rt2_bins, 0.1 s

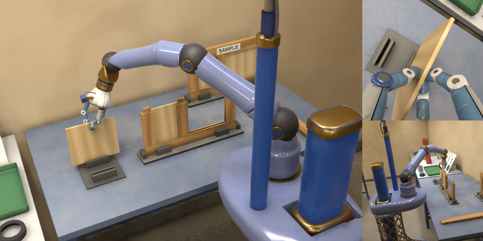R 523 492 182, -2 46 -89, 100 -1 -2, 2, tips 0 -12 146, 4 5 146, -7 5 145. Base. Camera -905 756 1106, 77 -33 -55, -43 -90 -5

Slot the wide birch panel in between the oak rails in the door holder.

0 128 128 133 128 128 128 255 128 128 128 128 128 128 128 128 128 128 128 128
